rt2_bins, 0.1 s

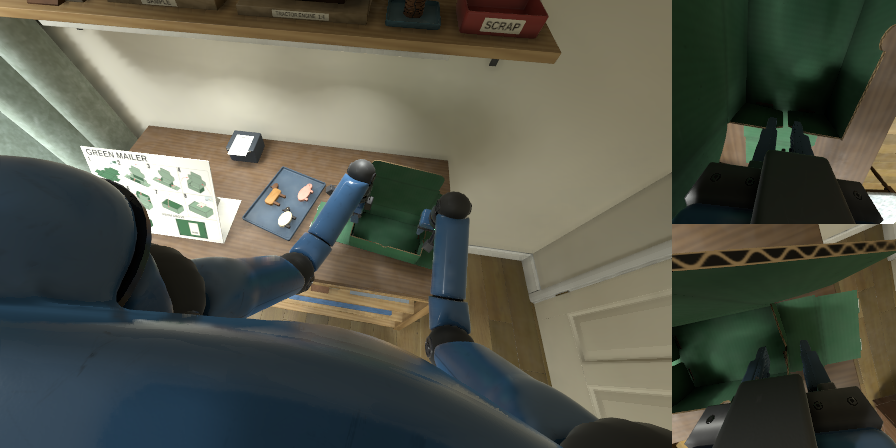R 554 -132 99, 22 0 -98, 1 -100 0, 45. L 548 111 78, 0 0 -100, -100 -1 0, 22. Base. Camera 88 22 834, 47 17 -87, 33 -94 0

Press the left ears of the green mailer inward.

0 127 128 119 128 133 127 134 128 128 128 128 128 128 189 128 128 128
